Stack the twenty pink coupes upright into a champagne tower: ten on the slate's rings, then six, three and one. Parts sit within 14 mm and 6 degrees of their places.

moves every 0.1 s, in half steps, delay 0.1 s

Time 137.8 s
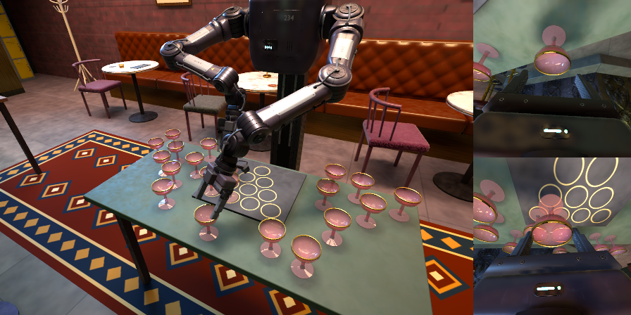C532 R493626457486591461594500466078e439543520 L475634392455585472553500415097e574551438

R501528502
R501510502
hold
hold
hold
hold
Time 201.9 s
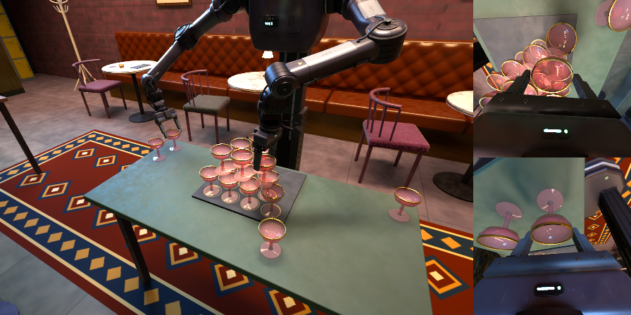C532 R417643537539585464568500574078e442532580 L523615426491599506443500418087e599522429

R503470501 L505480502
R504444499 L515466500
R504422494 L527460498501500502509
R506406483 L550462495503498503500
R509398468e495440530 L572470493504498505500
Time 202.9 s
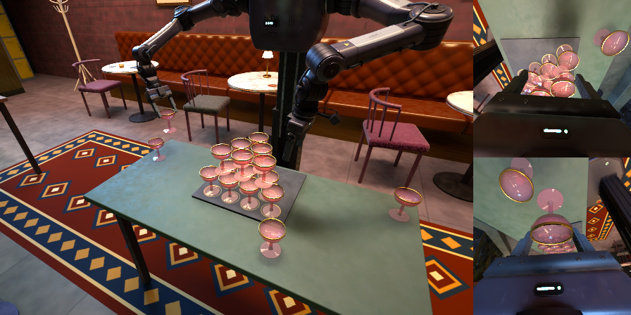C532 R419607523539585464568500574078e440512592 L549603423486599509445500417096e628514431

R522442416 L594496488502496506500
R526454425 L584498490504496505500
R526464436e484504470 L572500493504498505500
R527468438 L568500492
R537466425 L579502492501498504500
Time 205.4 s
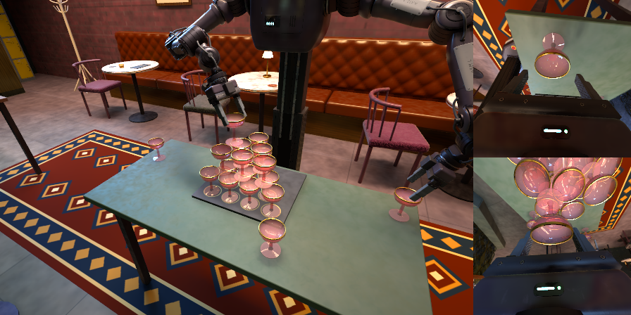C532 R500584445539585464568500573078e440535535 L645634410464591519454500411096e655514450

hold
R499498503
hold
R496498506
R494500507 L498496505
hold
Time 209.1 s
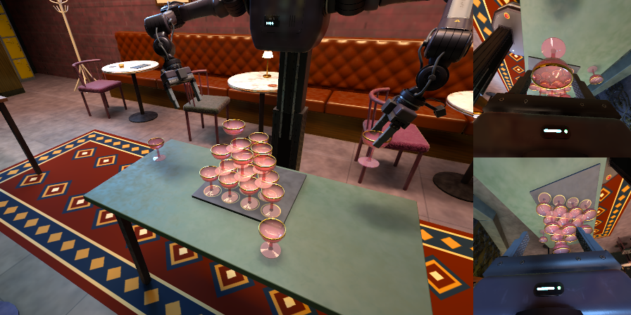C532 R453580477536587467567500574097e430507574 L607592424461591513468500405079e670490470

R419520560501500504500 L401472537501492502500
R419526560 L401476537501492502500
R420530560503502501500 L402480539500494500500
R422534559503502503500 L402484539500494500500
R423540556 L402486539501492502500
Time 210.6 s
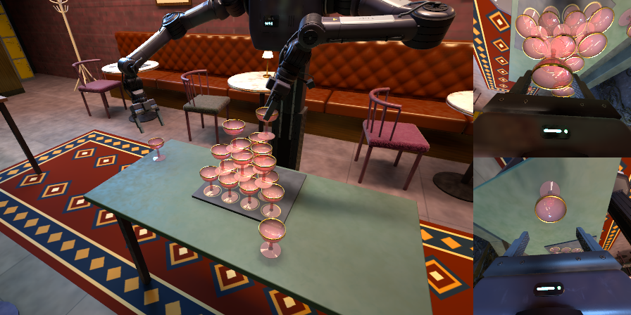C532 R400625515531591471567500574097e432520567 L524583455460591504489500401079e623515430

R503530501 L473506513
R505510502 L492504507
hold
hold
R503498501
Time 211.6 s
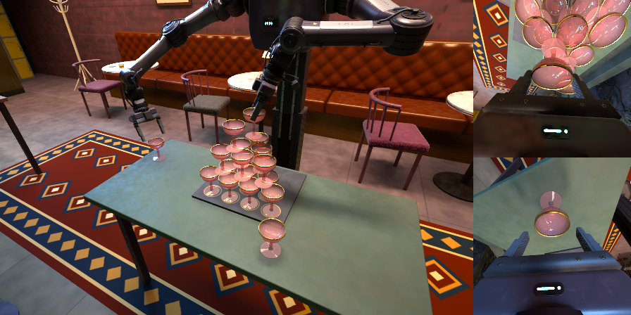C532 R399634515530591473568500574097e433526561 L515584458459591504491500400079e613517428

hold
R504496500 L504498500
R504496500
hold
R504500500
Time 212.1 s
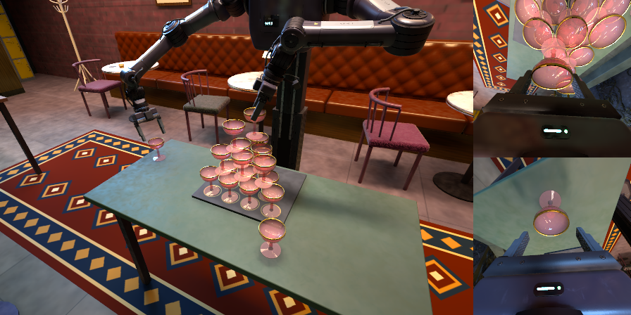C532 R400634515530591473568500574097e433526562 L516584458459591504491500400079e613517428

R506512498 L502510499
R508526493 L499520496
R507534491 L497524497
R507534495501500502474 L499520498
R506522498 L503512501
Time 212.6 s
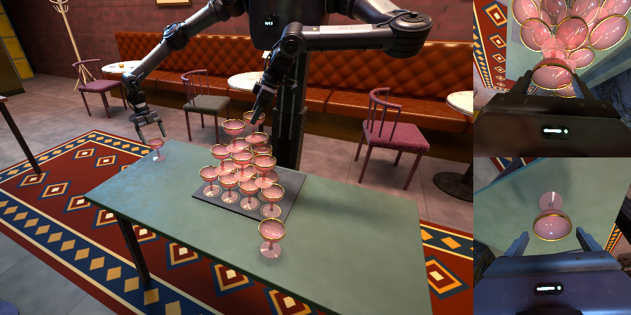C532 R400639514531591473568500574097e435529556 L515588458459591504491500400079e613519429

R505508502 L503506503497500499510
L503500503497500499508
L503498503500500500500
L504498500
L504498499
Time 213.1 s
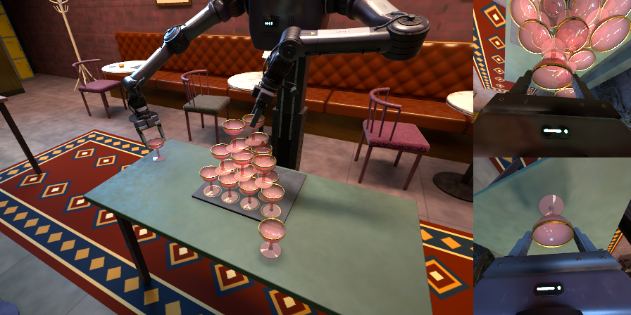C532 R400643514530591473568500574079e436532552 L515590458460591503491500400079e612520429

hold
L503498501
R504484500 L503492501
R505468502 L503482501
R506444504 L504468500501498502500
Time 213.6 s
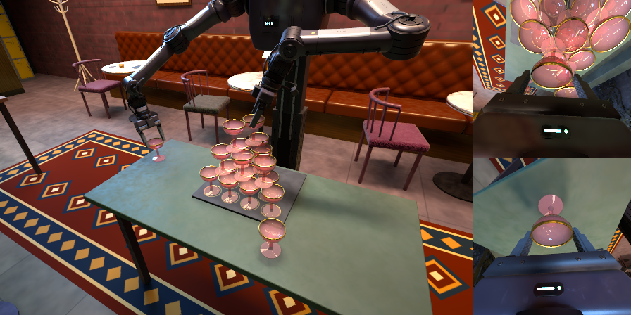C532 R400642513530591473568500574079e435531554 L515590457460591503491500400087e613520429

R507420501 L505456496501494502509
R509402501497502499500 L506454483499492503500
R512394497 L508462467499490503500
R515390494 L510474449501488502500e520476496
R518390491500502500500 L513486435501488502500
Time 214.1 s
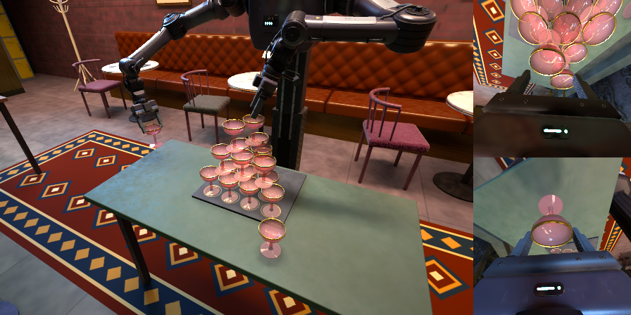C532 R401621513529591472568500573079e432517571 L515580453458591501497499400087e615516428

R523390487 L515494423499488503500
R526392485 L515500419500486504500
R532396483499502498500 L515504419500486504500
R537398479 L512508418499486503500
R543402474500502500500 L512510418499488503500
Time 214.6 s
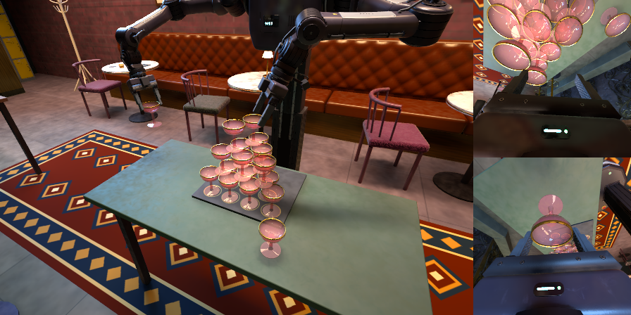C532 R407591509529591472570500572079e432499582 L518578432456590496509500400096e623512429

R550408469 L512514418499488503500
R561416463 L515518419499486503500
R567424458499502498500 L514522421500486504500
R575434455 L515528423500486504500e497500499
R580444451500502500500 L513532426499486503500e490504497
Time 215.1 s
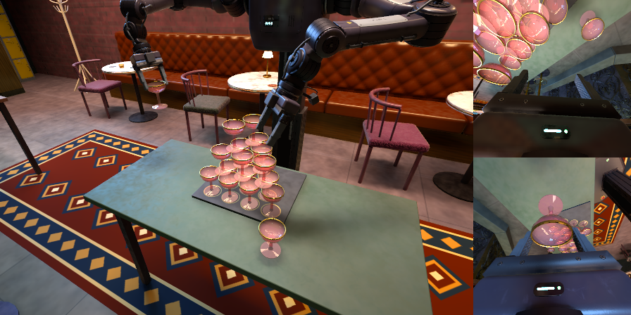C532 R421567499528591471571500570079e434490586 L521583409454588490522500402096e626513430

R584458447 L512536428499488503500e487512499
R587468444 L512546433499488503500
R591478442499502498500e482556449 L512552437497486503500
R593488441e482548438 L510558444497486503500
R593492441498502501500e482536428 L510564451499486503500
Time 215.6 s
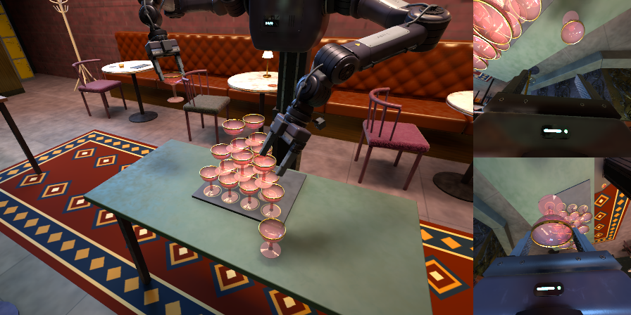C532 R444557484528591471572500569079e431500578 L524595390454587484534500406096e623516430

R593496441e484526422 L509568458499486503500
R593498441499502498500e487518413 L507572465497488503500
R593498441e490506409 L506576472497488503500
R592498444500502500500e494498405 L505578481499486503500
R591496442e499486401 L506576487499486503500
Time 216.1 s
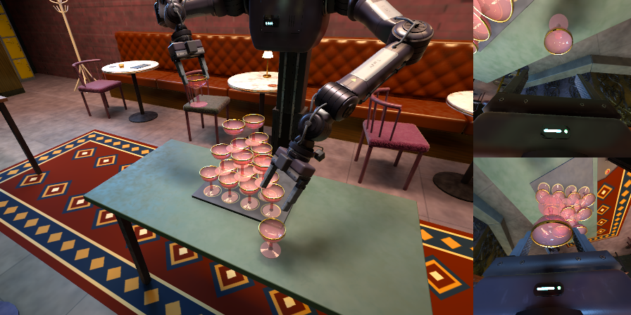C532 R469556467528591470573500568079e427505557 L525615378454586477545500411096e616525431

R593496441e506474396 L504566494496490501500
R591496442500502500500e514466395 L503554497496492501500
R592498444e523464396 L502536499499494503500
R590498445497502499500e533476399 L503520501
R589496443497502499500e544492399 L501506502500498500500
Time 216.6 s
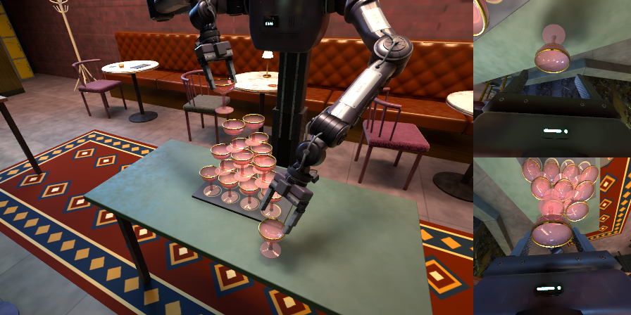C532 R494556451527592470575500567079e430498529 L526632375455585472553500415096e609533434

R588500445500502500500e551502402
R577516454500502500500e551508417
R562534462e545518439 L501498504
R543560472497502499500e534530461
R528582484
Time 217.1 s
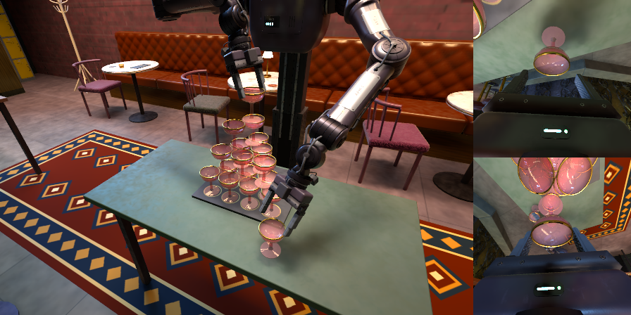C532 R516561436526592470576500565079e442499505 L526634375455585472554500416096e608534435

R513590495499502498500 L498498505
R506582500e513554499
R501562502
R500538504
R500516504
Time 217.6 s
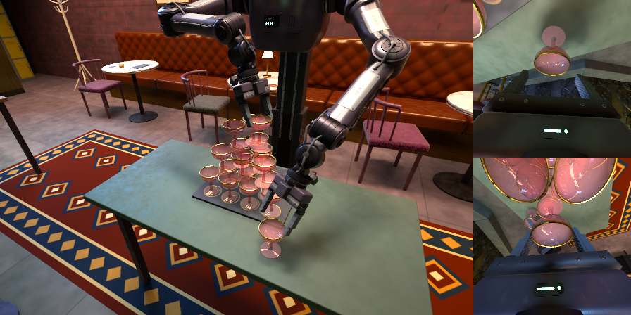C532 R521582433526591469577500564079e446511503 L526633375455585472554500416096e608534435

hold
hold
hold
R499498503
L497496503
hold
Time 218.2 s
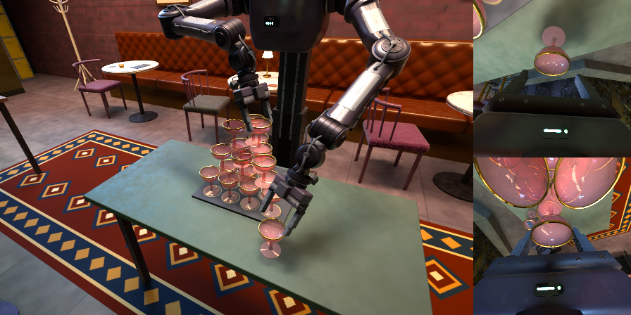C532 R520585433526591469577500564079e446512503 L526633375455585472554500416096e608534435

hold
L500498504
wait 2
R495510509 L496512501
R490520513 L493528499
R490524513500502500500 L494536500
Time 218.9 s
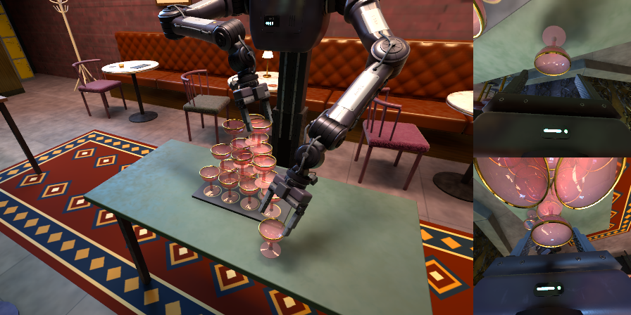C532 R520586433526591469576500564079e446512504 L525635375455585472554500416096e607534435

R492520507 L496534501500500500475
R496512506 L499522503
R500504504500500500510 L501508502
R501500504500500500509
hold
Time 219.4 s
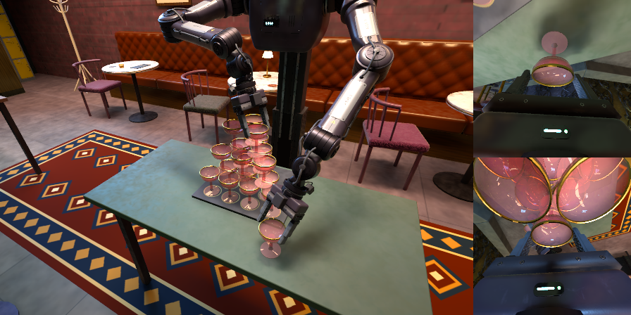C532 R519591435526591469577500564079e446515505 L524642374455585472554500416081e600538437

L501498504
hold
L500498504500500500493
R499498503 L500496504
R501492502 L501486504
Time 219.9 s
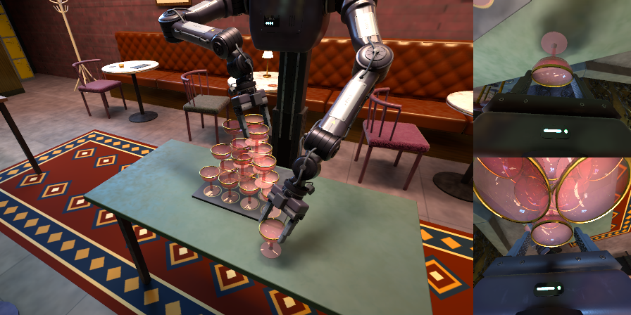C532 R519591435526591469577500564088e446515505 L524642374455585472554500416077e600538437

R499486503 L501470502
R500476504 L501444502498502501500
R496468506498500501509 L500420504
R485466510 L499402507500502500500e540454477
R473468517 L498394512500504500500
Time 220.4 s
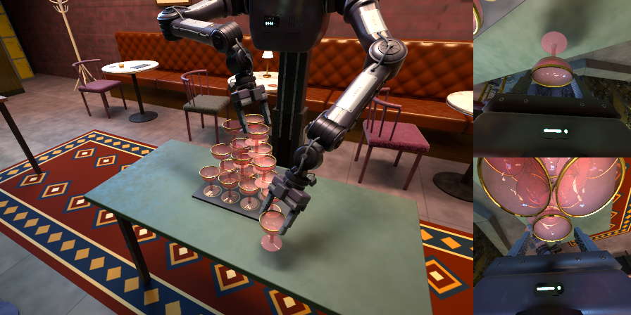C532 R518585435526591468577500564089e444512506 L525629375455585472553500415077e611531433

R457472526 L495392515500504500500
R444478533 L495392519500504500500
R437482536 L493392525
R435486537 L492392529500504500500e522458489
R435490537e470482555 L491396538e515460490
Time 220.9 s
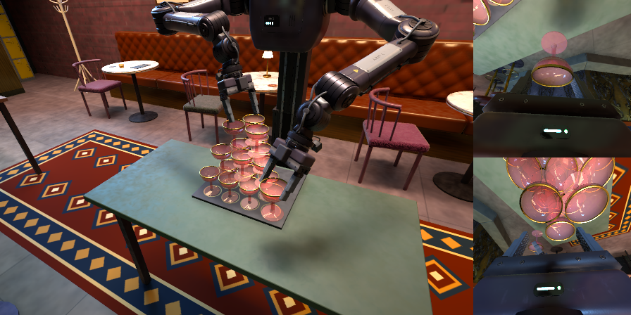C532 R506579441526591468577500564097e436509516 L524603378454585473551500414077e620521431

R435492537 L491400542500504500500e512466493
R435494537 L488404552e509470494
R435496537 L487408559500502500500
R435498537 L485418571502504499500
R435498537 L482426578
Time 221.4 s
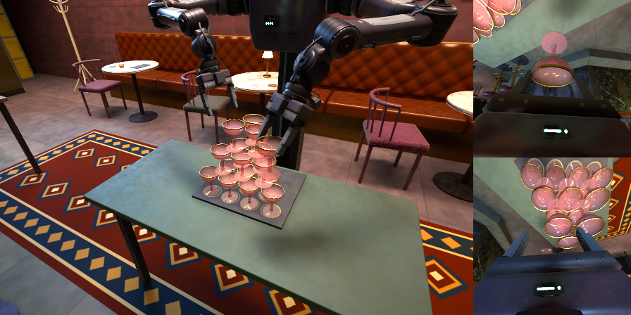C532 R488577451526591468577500564097e429505534 L521576391454585474548499412077e625512430

R437498536 L479436588501504502500
R437500536 L478446595501504502500
R439502535 L477460600500504500500
R442502534 L476470602e460490486
R451504528 L478480606500504500500e455480485
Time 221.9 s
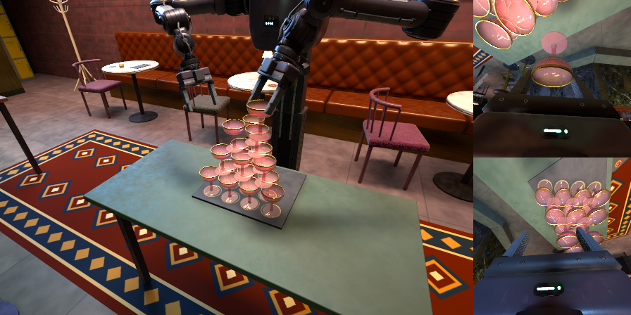C532 R470577461526591468577500564097e426503552 L516560415453585476545500411077e622508428

R461506522 L478488606e451462481
R477506513 L481496598502504499500e446448483
R488504509 L485502586e444456488
R497502503 L491508559e458480493
L497510536
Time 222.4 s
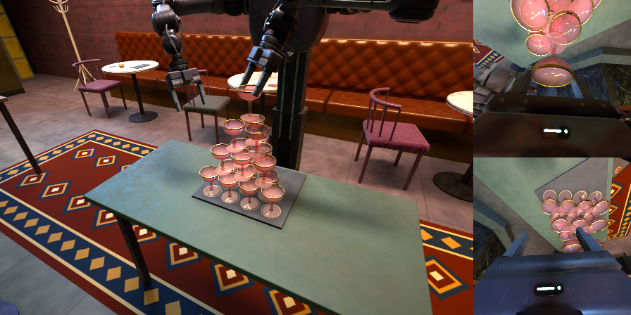C532 R460579465526591468577500564097e427501559 L509558442452585477542500409077e608498424

L501506514
L504502505
hold
hold
hold
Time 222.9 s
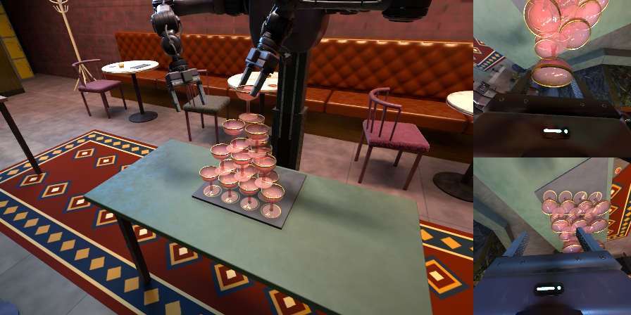C532 R460579465526591468577500564097e427502559 L509560446452585478542500409077e605498424

hold
hold
R503500501 L506498500
hold
hold
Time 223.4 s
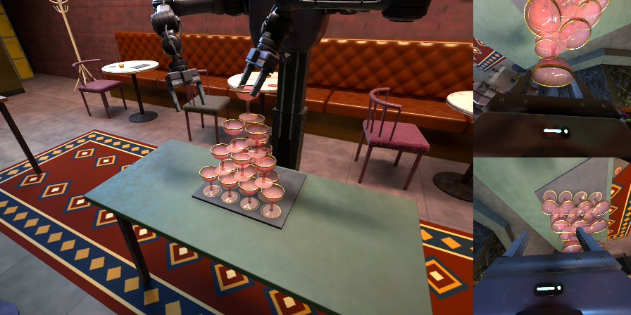C532 R460579466526591468577500564097e427502559 L509560446452585478542500409077e605498424

R503498501
hold
L501504502
L501516502
L503522501
L502520499
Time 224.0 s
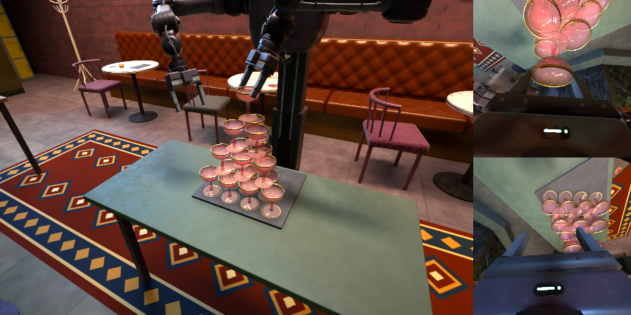C532 R460579466526591468577500564097e427502559 L509561446452585478542500409077e605499424

L503516501
L503508501
L503502501500500500510
hold
hold
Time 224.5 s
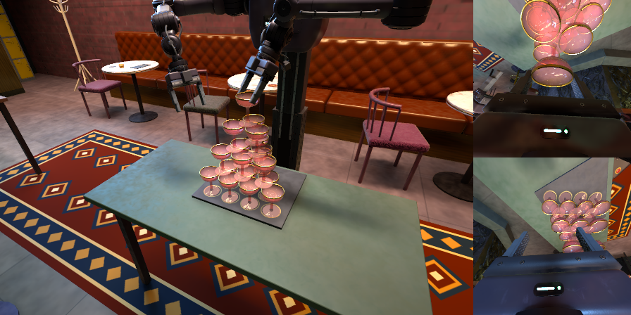C532 R460579465526591468577500564097e427502559 L508565446452585478542500409077e605502424

hold
hold
hold
L503494501
L503484501
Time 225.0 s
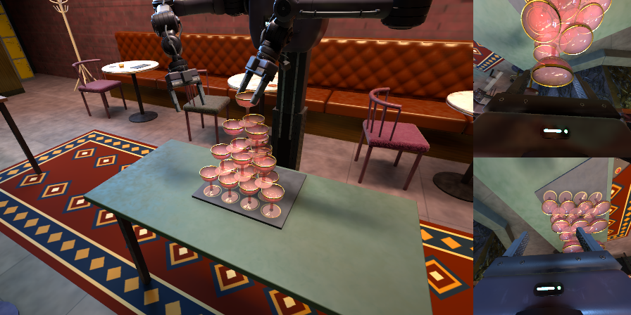C532 R460579465526591468577500564097e427502559 L508565446452585478542500409087e605502424

L505464502
L508444499e501450497
L514434497501500502509e515434500
L524438490e530438505
L538454483e551454510
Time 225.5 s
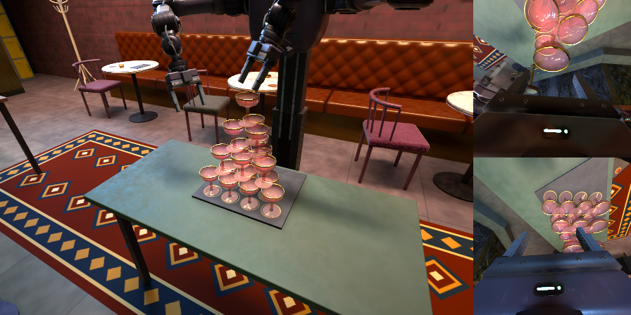C532 R460579465526591468577500564097e427502559 L510553445452585478542500409087e606492424

L554476474e568484514
L570490466e592504521
L582498458
L590502455
L593504457
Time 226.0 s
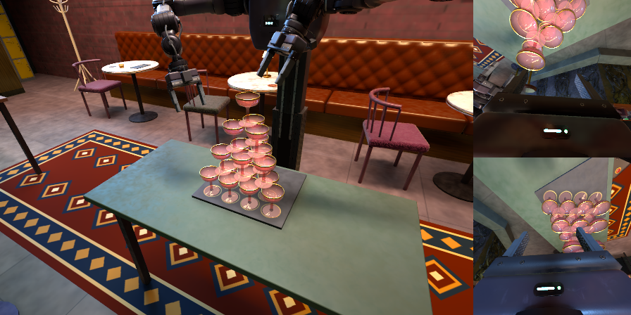C532 R460579465526591468577500564097e427502559 L527548436452585478542501409096e628488429

L591506457
L590506455
L584510458
L575516461
L555520471
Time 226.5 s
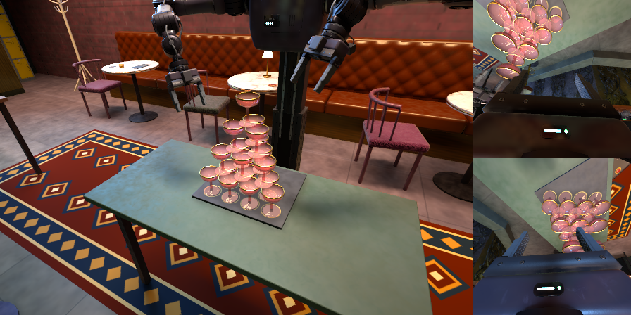C532 R460579465526591468577500564097e427502559 L551550424451585478542501409096e656493449

L533518485497500499500
L515514494
hold
L501500502
hold
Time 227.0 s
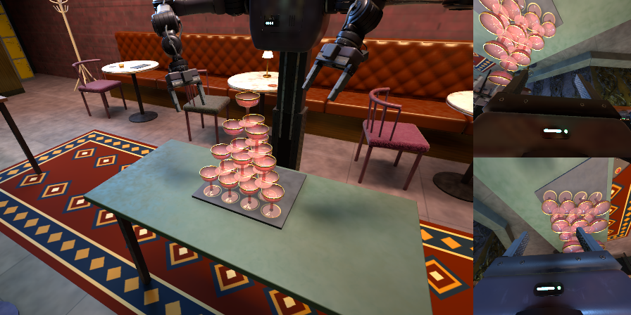C532 R460579465526591468577500564097e427502559 L558554420452585477542500409096e663494456

hold
hold
hold
hold
L501498502
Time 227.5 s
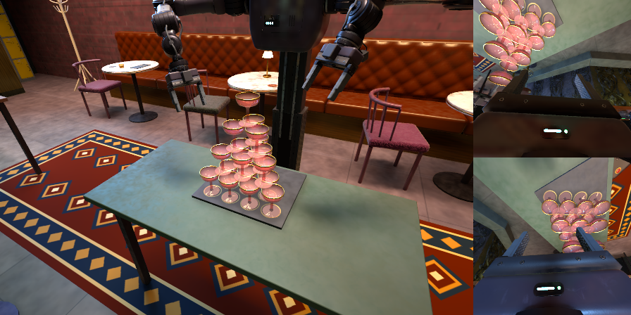C532 R460579465526591468577500564097e427502559 L558554420452585477542500409096e663494457

hold
hold
hold
hold
hold
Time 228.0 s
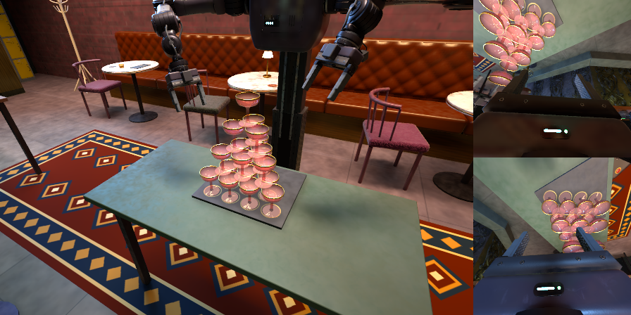C532 R460579465526591468577500564097e427502559 L558554420452585477542500409096e663494456

done
